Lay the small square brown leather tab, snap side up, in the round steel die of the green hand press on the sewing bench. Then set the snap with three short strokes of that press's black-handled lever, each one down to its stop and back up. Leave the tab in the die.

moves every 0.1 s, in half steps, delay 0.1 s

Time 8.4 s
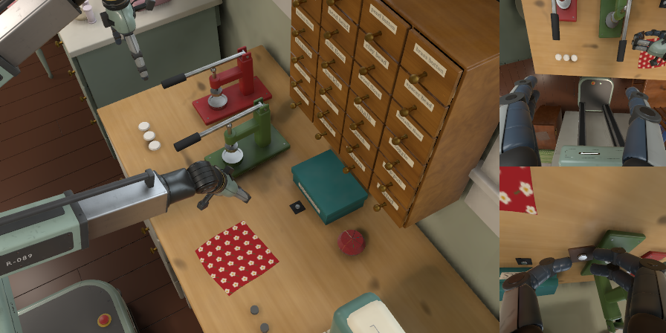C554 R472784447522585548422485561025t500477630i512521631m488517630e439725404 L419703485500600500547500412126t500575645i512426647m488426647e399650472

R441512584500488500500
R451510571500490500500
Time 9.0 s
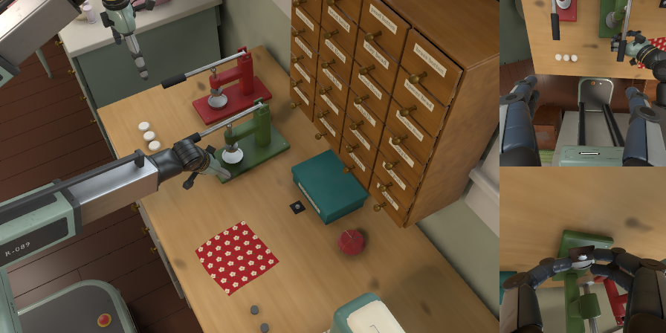C554 R461786463518585549418485556025t500477630i512521631m488517630e432727416 L419703485500600500547500412126t500575645i512426647m488426647e399650472

hold
hold
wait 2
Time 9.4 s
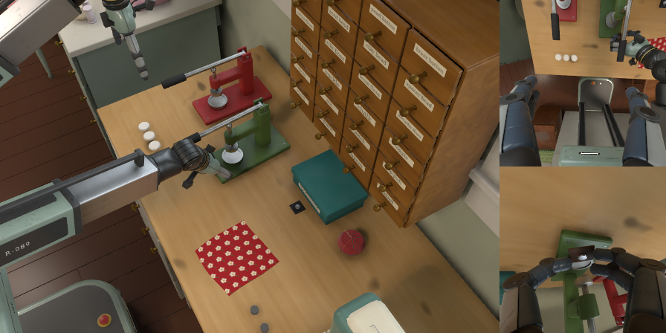C554 R461786463518585549418485556025t500477630i512521631m488517630e432727416 L419703485500600500547500412126t500575645i512426647m488426647e399650472

hold
R499496497
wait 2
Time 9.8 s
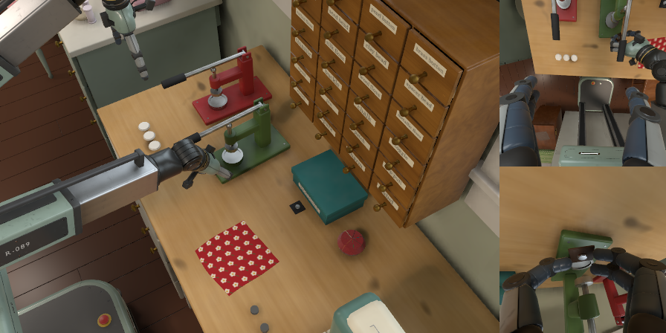C554 R461786462518585549418485556025t500477630i512521631m488517630e432727416 L419703485500600500547500412126t500575645i512426647m488426647e399650472

R500498500
hold
R502500501
R507504508
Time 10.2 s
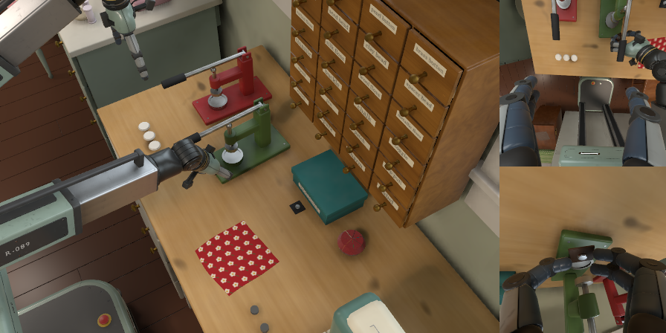C554 R461786463518585549418485556025t500477630i512521631m488517630e432727416 L419703485500600500547500412126t500575645i512426647m488426647e399650472

R513508514
R523514526
